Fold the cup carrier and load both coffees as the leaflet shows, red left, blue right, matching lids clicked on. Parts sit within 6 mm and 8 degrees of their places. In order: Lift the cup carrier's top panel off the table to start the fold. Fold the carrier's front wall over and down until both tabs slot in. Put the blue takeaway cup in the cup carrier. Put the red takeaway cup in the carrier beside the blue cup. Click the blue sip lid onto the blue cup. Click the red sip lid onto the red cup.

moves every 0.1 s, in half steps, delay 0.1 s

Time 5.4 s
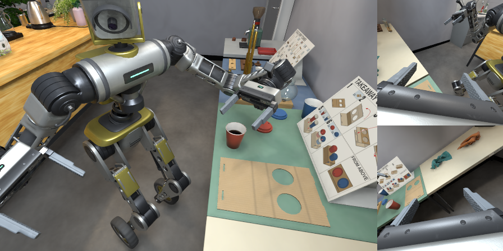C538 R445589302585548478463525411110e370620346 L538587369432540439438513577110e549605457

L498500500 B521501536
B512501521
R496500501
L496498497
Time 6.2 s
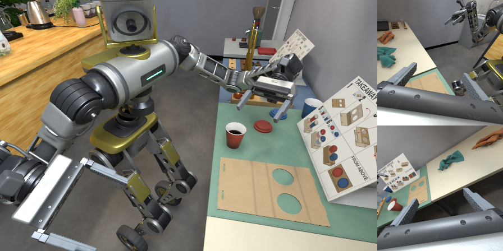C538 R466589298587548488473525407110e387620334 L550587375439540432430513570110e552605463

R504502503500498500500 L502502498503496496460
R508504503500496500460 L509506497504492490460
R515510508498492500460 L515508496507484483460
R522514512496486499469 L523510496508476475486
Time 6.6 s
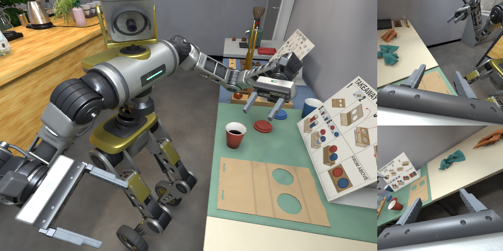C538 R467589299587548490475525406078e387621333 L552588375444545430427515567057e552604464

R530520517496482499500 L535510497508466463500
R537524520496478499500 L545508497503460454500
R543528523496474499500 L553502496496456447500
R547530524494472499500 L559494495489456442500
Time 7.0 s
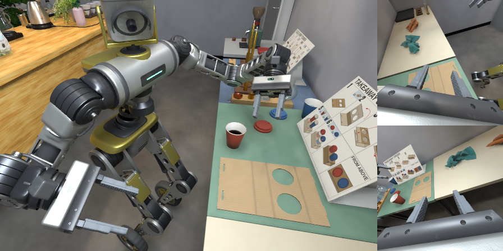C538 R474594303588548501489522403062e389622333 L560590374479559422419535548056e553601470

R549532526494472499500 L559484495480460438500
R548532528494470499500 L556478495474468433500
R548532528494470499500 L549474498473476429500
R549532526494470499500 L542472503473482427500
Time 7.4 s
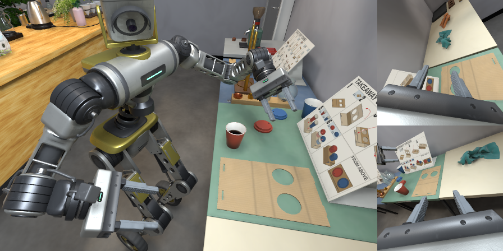C538 R485601308586548519511518402062e392622329 L572586373527543414437576518056e550602478

R549532526494470499500 L535474510478486422500
R549532526494472499500 L530480513483490416500
R547534526494472501500 L524488514492496412500
R547532526494470501500 L520496511503500407500
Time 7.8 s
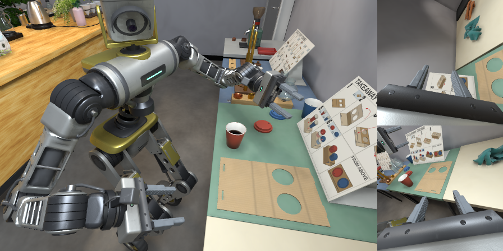C538 R496608314580548535533514406062e397621322 L579582375550506413490600502056e541610484

R547532526494470499500 L515506506512502403500
R547532526496472499500 L510514500516506397500
R545534525494472499500 L504520490521514396500
R545534523494470499500 L501526482523520394500
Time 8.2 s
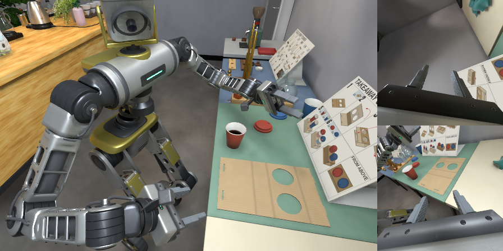C538 R506615320571550550553510416062e405620314 L582583375540480411560579509056e535613489

R545532523494470499500 L500532476525526397500
R547532524494472499500 L499538469526530399500e544474468
R545534525494472499500 L498544463530538403500e552470452
R545534523494470499500 L495556457535544408500
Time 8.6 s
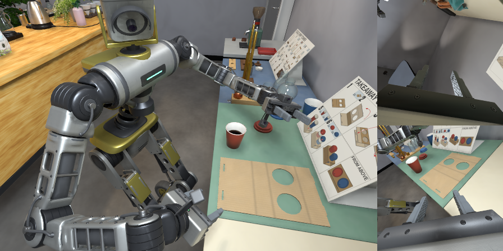C538 R516623325558552562570506429062e418621309 L582591370504479402599513501056e541608486

R545532523494470499500 L497564453540548413500
R545532523496472499500 L499574453547550418500
R545534523496472499500 L501582456554550426500
R545534523494470499500 L504588462560548429500
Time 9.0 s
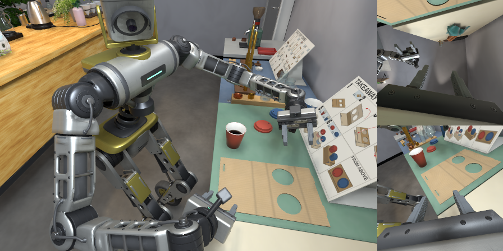C538 R526630330543554572584504446062e433622308 L581606359467520408582458461056e554599470

R545532521492470499500 L507592471566548432500
R543532521494472499500 L511594480567546434500
R541532521494474499500 L514592488565544435500
R540532518494474499500 L515588496562544439500
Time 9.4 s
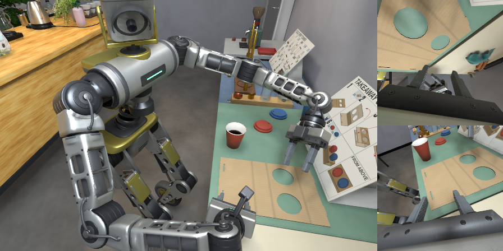C538 R535637335527557577594501466062e450620309 L583626353464575445536457417056e561584445

R534526516494478499500 L512576500555542446500
R526520512496484499500 L510564500546538453500
R517512509498490500500 L510546500535532461500
R511508506498492500500 L508530499527526470500
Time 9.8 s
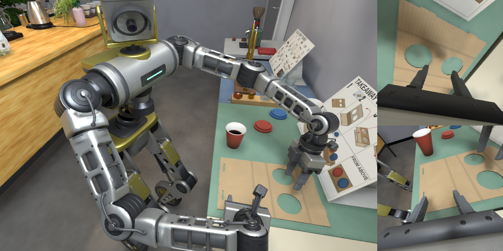C538 R542642338515560579598500481062e463616312 L585641353488598487497486401056e556578424

L504518501519518481500
L502510498512512490500
L502504500505506495500
hold
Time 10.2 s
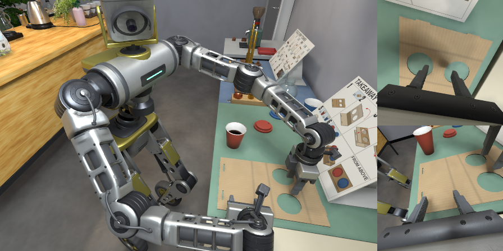C538 R543643339513560579599500484062e466615313 L586645353500600500483500401056e552578416

hold
hold
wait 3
L498502500
hold
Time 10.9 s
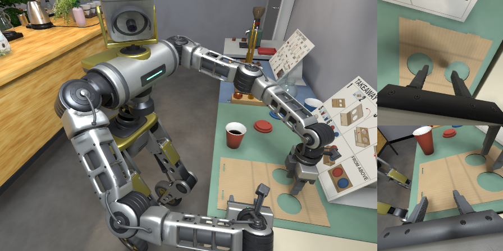C538 R543643339514560579599500483062e466615313 L586645353500600500483500401056e552578416

hold
hold
R499504506 L498504500
R496512512 L496510501
R493520517500500502500 L491518503
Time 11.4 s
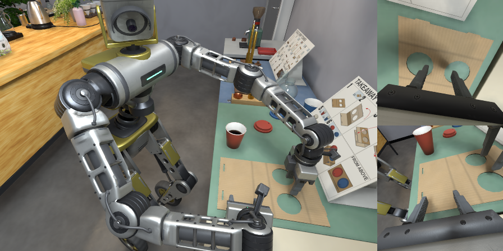C538 R543644340514560579599500483062e465616313 L586646353500600500483500401056e552578416

R493524521 L489522504
R495526515 L491522503498498500500
R497524508e498512514 L496518501
R498522502 L500516502500500500500
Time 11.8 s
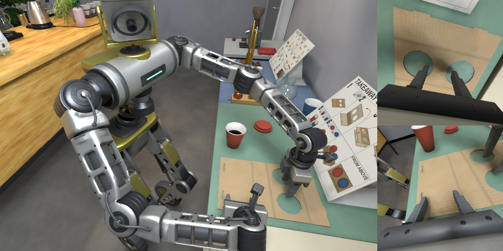C538 R542649343513560579599500483062e464618315 L584650354500600500484500401056e553580417

R500520502 L500514500
R498524498 L500510500
R498528498 L502506498
R496530499 L502504498
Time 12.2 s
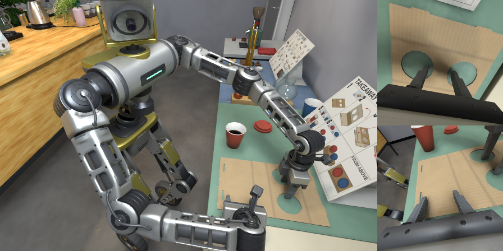C538 R542650343514559580599500483062e464619316 L584652354500600500483500401056e552581417

hold
hold
L500500498500500500473
hold
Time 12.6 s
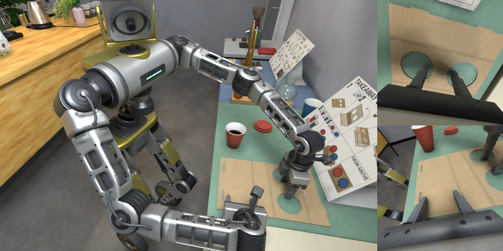C538 R542650343514558580599500483062e465619316 L584653354500600500483500401056e552582417

hold
L502502500
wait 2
L502498498500500498500
L502494500499500492500
L502486500499500484500
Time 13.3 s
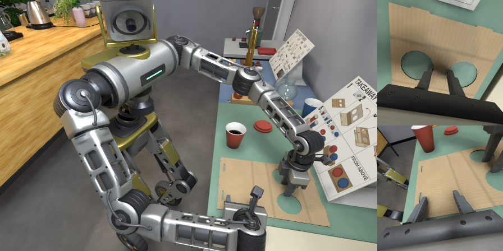C538 R542650343514558580599500483062e465619316 L584652354501600499483500401036e552581417

L502482500496500477500
L500476500495500471500
L498472500495500467500
L496470501494500465500
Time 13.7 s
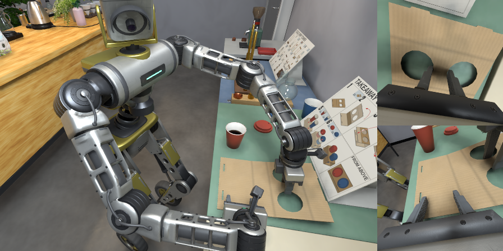C538 R542650343514558580599500483062e465619316 L583648354518598496483500401036e556577424

L494470501494500463500
L491468503495500465500
L489466502495500465500
L486466502495500465500
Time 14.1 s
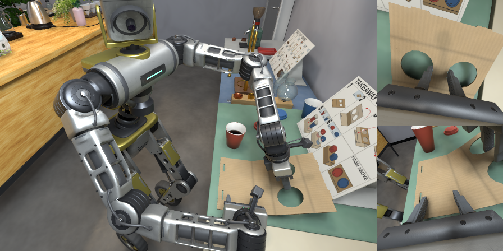C538 R542650343514558580599500483062e465619316 L582642355545589492483499401036e559572428

L484468501494500465500
L482470501494500465500
L479470503495500465500
L477472502496500463500
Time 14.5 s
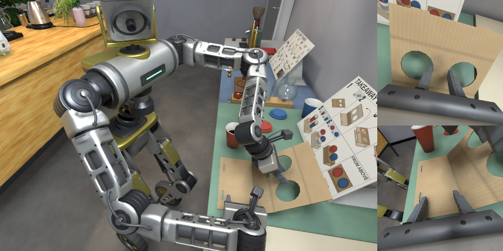C538 R542650343514558580599500483062e465619316 L578635355567573488483499401036e558569426

L477474502494500463500
L475478502494500465500
L475480504494500465500e479490456
L473480504494500463500e472482445
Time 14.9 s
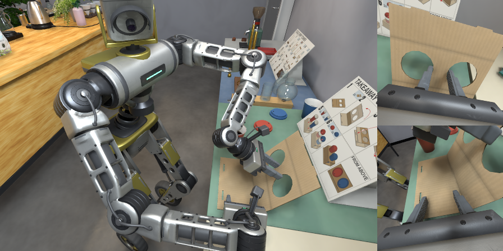C538 R542650343514558580599500483062e465619316 L572630356584552485483499401036e556569421

L471482503496500463500e466488444
L471484503496500463500e462498443
L471486505494500463500e462512449
L469490505494498465500e461520453
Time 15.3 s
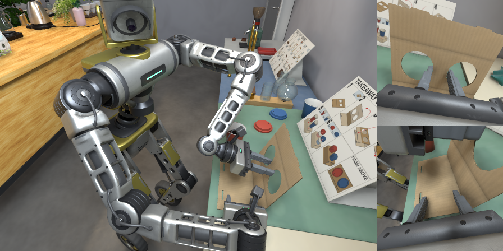C538 R542650343514558580599500483062e465619316 L566627357595526484483500401036e549567409

L471492503495498467500e450508445
L477494502496500475500e446492445
L486496500497500483519e458486461
Le475490478
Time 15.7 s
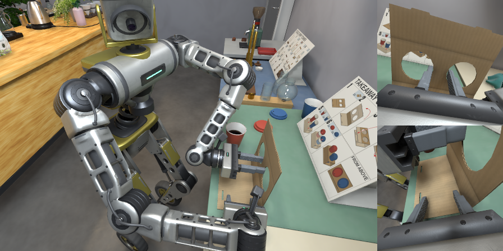C538 R542650343514558580599500483062e465619316 L560625358599503483483500401036e539568399

L498500500500500498500
hold
hold
hold
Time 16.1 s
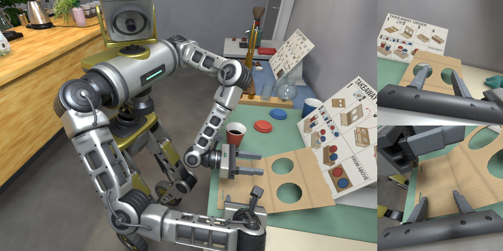C538 R542650343514558580599500483062e465619316 L559625358599499483483499401055e536567396

hold
hold
L504504499
hold
L504504499
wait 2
